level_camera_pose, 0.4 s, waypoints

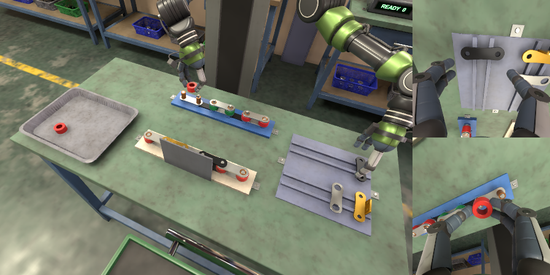R -38 488 618, -1 100 0, -71 -1 71, 28, tips 0 -22 145, 12 23 146, -12 22 146. L 465 540 357, 0 100 2, -45 2 -89, 94, tips 0 56 146, 12 -55 147, -12 -55 147. Base. Camera 1439, 2 78 62, 100 -2 0
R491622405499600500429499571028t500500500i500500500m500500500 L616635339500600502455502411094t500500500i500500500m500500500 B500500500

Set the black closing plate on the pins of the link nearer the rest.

R497621408500600500429500571013t500508498i500492498m500494499 L621635336500600501463501407094
